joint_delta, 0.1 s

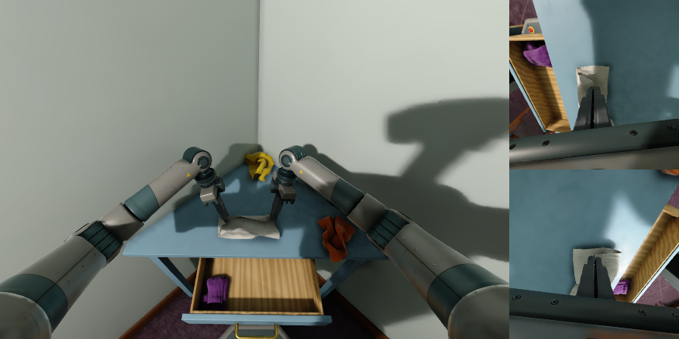R joints 42 18 -53 80 -118 99 -51, 548 -73 855, -29 19 -94, -95 -17 26, 2. L joints 38 23 -48 87 -117 98 -39, 543 112 866, -24 -26 -94, 96 7 -26, 2. Torso joints 875. Base. Head 0 49. Camera 135 0 1597, 66 0 -75, 0 -100 0

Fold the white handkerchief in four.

R516474491417506493458502 L509476500415496485456498 B500500500
